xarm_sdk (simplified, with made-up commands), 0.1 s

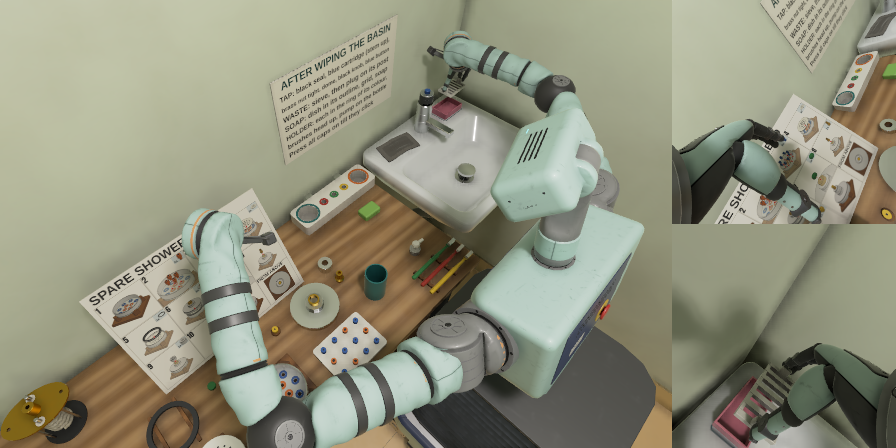R 646 -534 185, 17 1 -98, 2 -100 -1, 77, tips 12 -6 104, 17 84 106, 4 83 106. L 520 381 314, 0 0 -100, -94 34 0, 81, tips 13 10 103, 18 -89 104, 3 -90 105. Base. Camera 50 517 968, 46 -39 -80, -69 -73 -4
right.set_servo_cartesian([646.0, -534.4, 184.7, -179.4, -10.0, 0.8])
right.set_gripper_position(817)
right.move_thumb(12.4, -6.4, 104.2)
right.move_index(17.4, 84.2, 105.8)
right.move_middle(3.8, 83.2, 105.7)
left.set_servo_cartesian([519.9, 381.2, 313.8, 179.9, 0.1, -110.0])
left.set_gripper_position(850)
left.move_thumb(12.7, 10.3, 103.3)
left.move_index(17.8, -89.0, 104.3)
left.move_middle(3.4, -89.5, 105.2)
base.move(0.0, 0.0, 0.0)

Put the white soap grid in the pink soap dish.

right.set_servo_cartesian([650.2, -538.2, 157.9, -179.8, -9.6, -0.8])
right.set_gripper_position(661)
right.move_thumb(12.8, 9.9, 106.4)
right.move_index(17.6, 76.6, 107.6)
right.move_middle(4.2, 77.1, 106.1)
left.set_servo_cartesian([519.5, 381.2, 313.9, 179.9, 0.0, -110.0])
base.move(0.1, -0.2, 0.0)
